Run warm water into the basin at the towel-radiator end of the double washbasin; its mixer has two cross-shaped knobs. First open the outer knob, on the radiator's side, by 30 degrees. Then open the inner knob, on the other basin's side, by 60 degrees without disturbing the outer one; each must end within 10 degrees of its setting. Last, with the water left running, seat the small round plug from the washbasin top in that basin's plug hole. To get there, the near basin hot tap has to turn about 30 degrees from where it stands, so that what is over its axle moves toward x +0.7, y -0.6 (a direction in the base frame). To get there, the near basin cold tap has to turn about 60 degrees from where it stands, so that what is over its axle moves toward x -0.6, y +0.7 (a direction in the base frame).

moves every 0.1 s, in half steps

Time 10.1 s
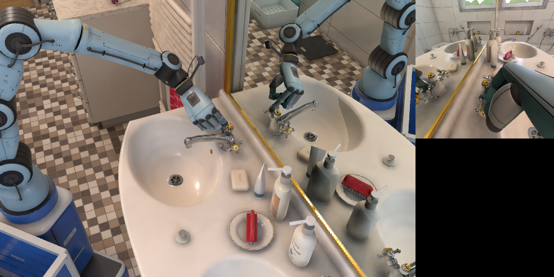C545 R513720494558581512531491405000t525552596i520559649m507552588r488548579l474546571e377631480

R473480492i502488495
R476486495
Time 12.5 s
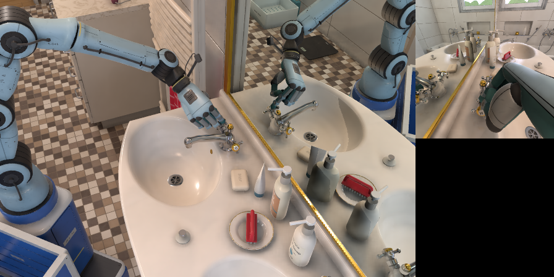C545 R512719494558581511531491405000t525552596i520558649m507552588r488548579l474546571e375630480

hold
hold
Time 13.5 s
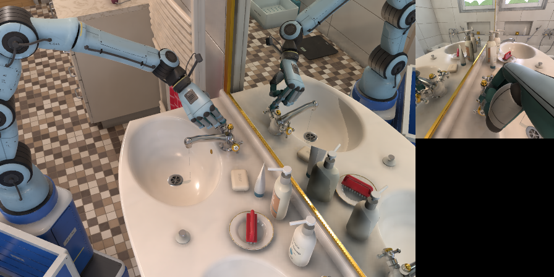C545 R512719495558581511531491405000t525552596i520558649m507552588r488548579l474546571e376630480

Ri500497499
Ri500499500
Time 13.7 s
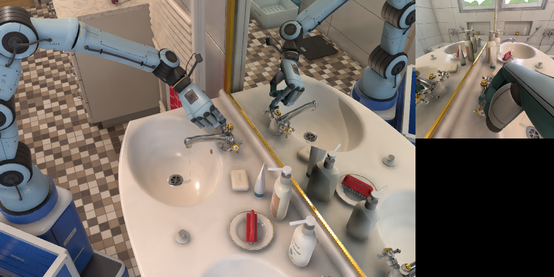C545 R513719494558581511531491405000t525552596i521556648m507552588r488548579l474546571e376630480

hold
hold
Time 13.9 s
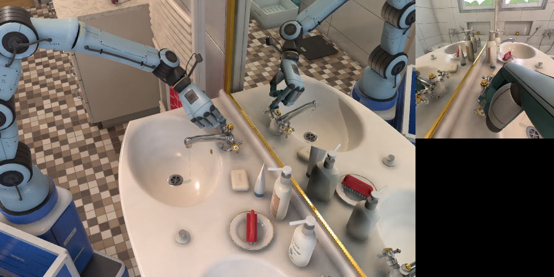C545 R513719495558581511531491405000t525552596i520558649m507552588r488548579l474546571e376630480

hold
Ri500497499
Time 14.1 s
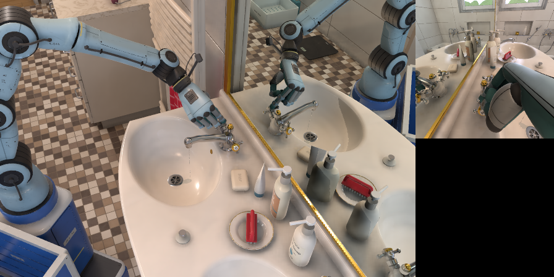C545 R512719495558581511531491405000t525552596i520558649m507552588r488548579l474546571e376630480

R506508506
R508510509
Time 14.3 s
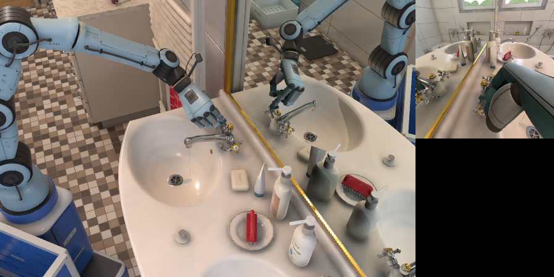C545 R512719495558581511531491405000t525552596i520558649m507552588r488548579l474546571e376630480

R511514512
R513516512i501496499
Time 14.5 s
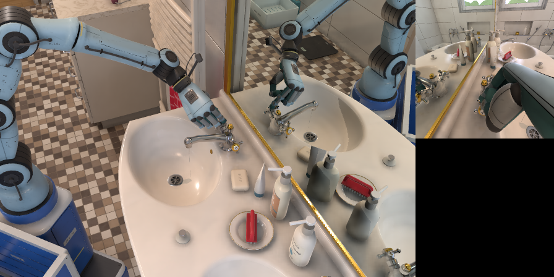C545 R513719495558581511531491405000t525552596i520558649m507552588r488548579l474546571e376630480

R513518512
hold
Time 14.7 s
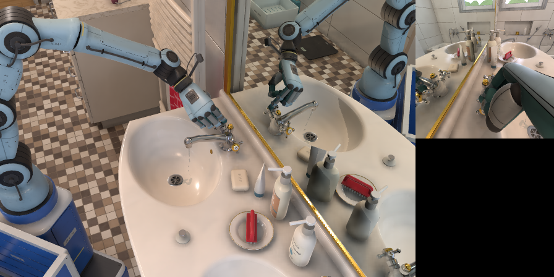C545 R513719496558580511531491405000t525552596i520558649m507552588r488548579l474546571e377631481

R508514509
Ri500495498
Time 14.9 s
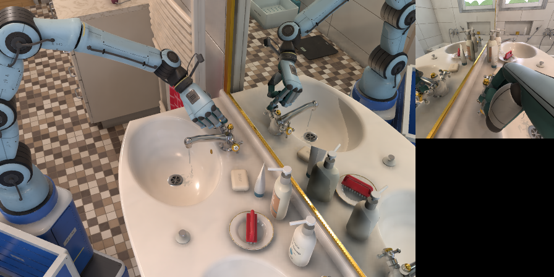C545 R514720496558580511531491405000t525552596i521558649m507552588r488548579l474546571e377631481

hold
Ri501495498
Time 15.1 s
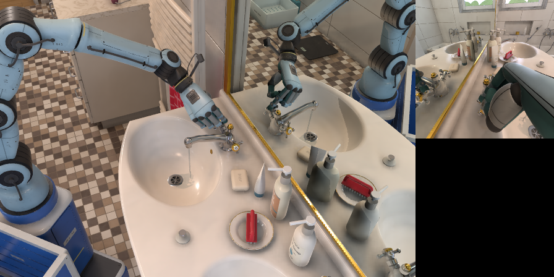C545 R514720496558580511531491405000t525552596i520558648m507552588r488548579l474546571e377631481

Ri501494498
hold
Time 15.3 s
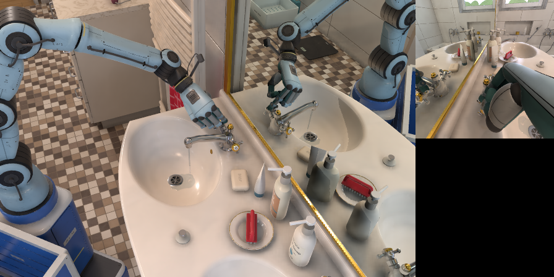C545 R514720496558580511531491405000t525552596i520558649m507552588r488548579l474546571e377631481

hold
R502502501
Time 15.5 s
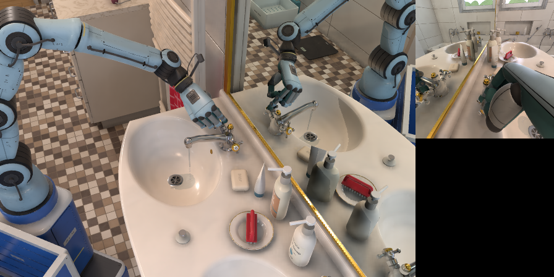C545 R514720496558580511531491405000t525552596i520558648m507552588r488548579l474546571e377631481

R495492494
R489472488497498501500
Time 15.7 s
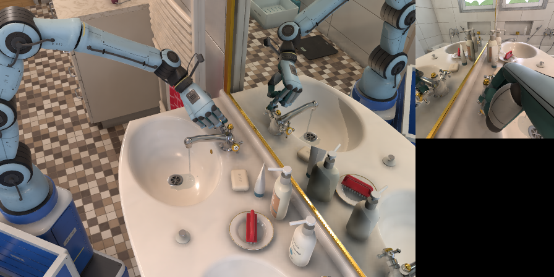C545 R514720496558581511531491405000t525552596i520557648m507552588r488548579l474546571e377631481

R483452482494498500500
R486436464492496500500i500501500
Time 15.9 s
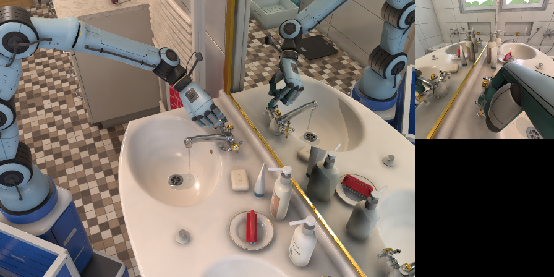C545 R513717495558581511532490406000t525552596i521553647m507552588r488548579l474546571e375630480

R499434443488494498500i499503501
R518446422485494500500i499504501
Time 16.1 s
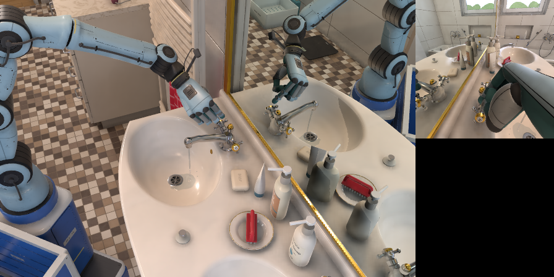C545 R512712491558581510533487406000t525552596i521554647m507552588r488548579l474546571e372629478

R539464409485494500500
R549490411485494500500
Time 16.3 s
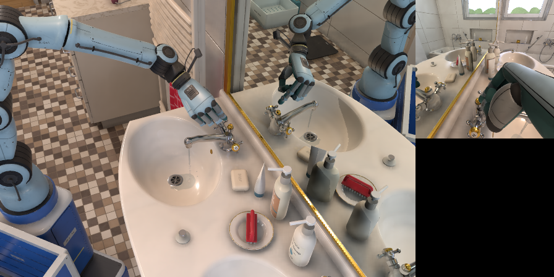C545 R514708484558581507535484408000t525552596i521556648m507552588r488548579l474546571e371628476

R552512420485494500500i500501501
R543532442488494498500
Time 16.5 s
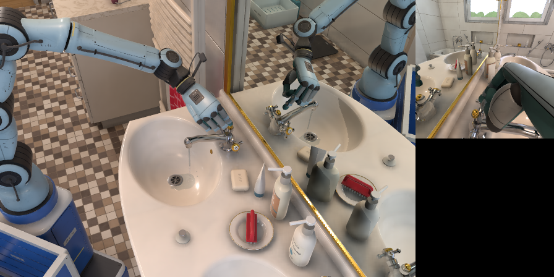C545 R518708477558582506536480409000t525552596i520557648m507552588r488548579l474546571e373629475

R532542466490496499500
R517534484
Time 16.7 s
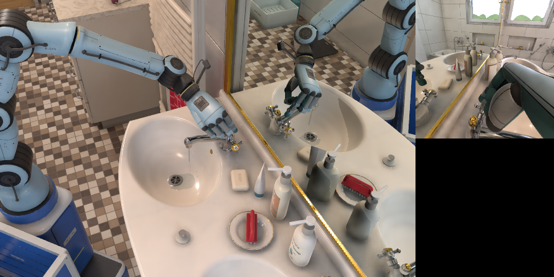C545 R521711474558582504538478410000t525552596i521557648m507552588r488548579l474546571e377630474

R508520494496498499500
hold
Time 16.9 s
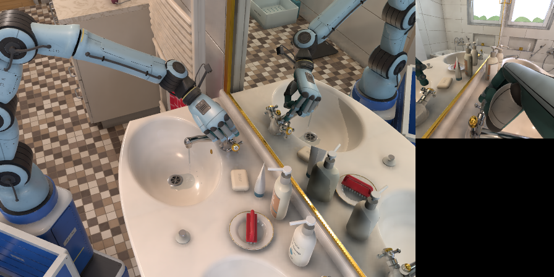C545 R522713473558582503538477411000t525552596i521557648m507552588r488548579l474546571e378630475

hold
R500502500
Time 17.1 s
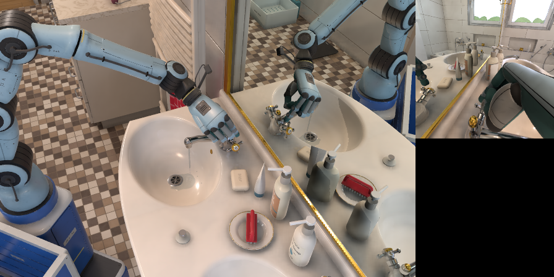C545 R522713473558581503539476411000t525552596i521557648m507552588r488548579l474546571e378631475

hold
hold
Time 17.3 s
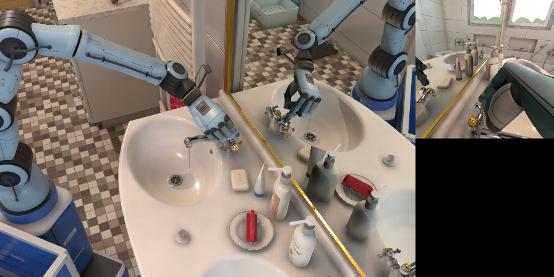C545 R522714473558581503539476411000t525552596i521557648m507552588r488548579l474546571e378631475

R500510500
R500524500
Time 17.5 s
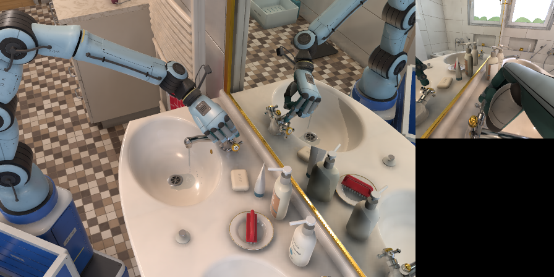C545 R522714473558581503539476411000t525552596i521557648m507552588r488548579l474546571e378631475

R498530499
R494526498
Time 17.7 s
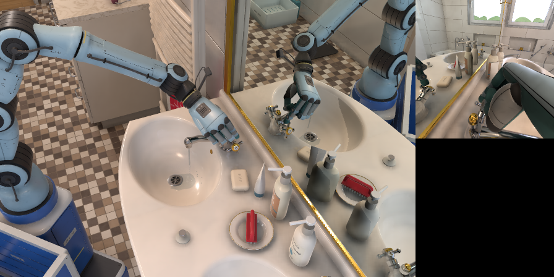C545 R522716473558581503539476411000t525552596i521557648m507552588r488548579l474546571e379631475

R492516498
R489512495
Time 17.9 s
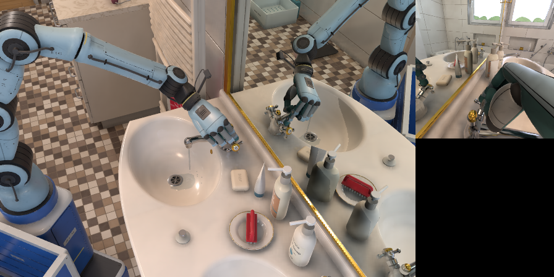C545 R522718473558581503539476411000t525552596i521557648m507552588r488548579l474546571e379631475

R489510495
R490508493i500499500
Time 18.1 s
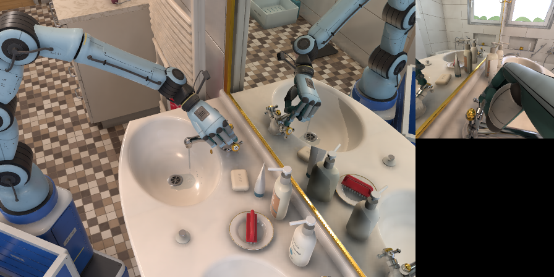C545 R521719472558581503539476411000t525552596i521557648m507552588r488548579l474546571e379631475

R488508492
R486510491
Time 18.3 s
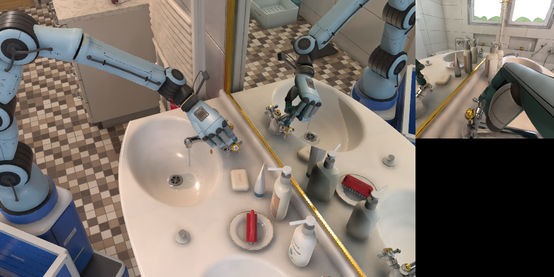C545 R521719472558581504539476411000t525552596i521557648m507552588r488548579l474546571e379631475

R482512492
R482512492i499500500
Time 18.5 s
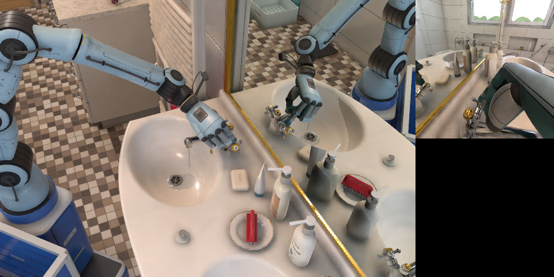C545 R520719472559581504539476411000t525552596i521556648m507552588r488548579l474546571e378631474

R482514492
R482516490
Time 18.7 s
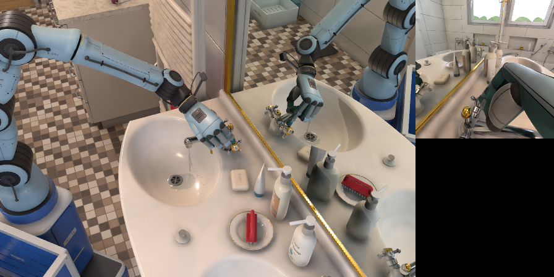C545 R519719471559581504539476411000t525552596i520557648m507552588r488548579l474546571e377631474

R484516491
R484518491
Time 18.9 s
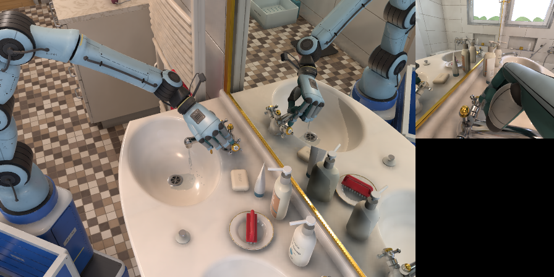C545 R518720471559581504539476411000t525552596i520557648m507552588r488548579l474546571e377631474

R486520491
R486522491
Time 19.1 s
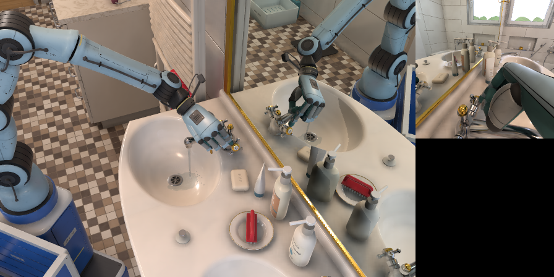C545 R518720470559581504539476411000t525552596i520557648m507552588r488548579l474546571e376631474

R488524492
R490524493
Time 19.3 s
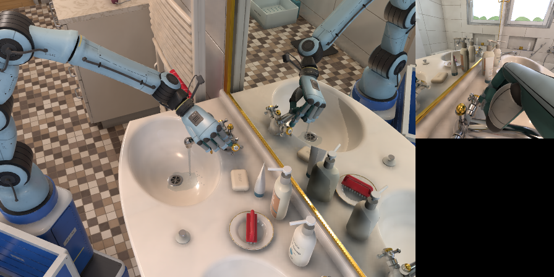C545 R517721470559581504538476411000t525552596i520557648m507552588r488548579l474546571e376631474

R492522493
Ri499500500
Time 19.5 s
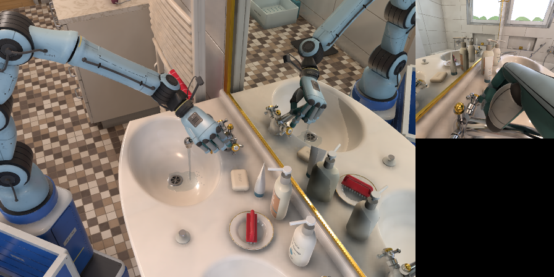C545 R516722469559581503538476411000t525552596i520557648m507552588r488548579l474546571e376631473

hold
hold
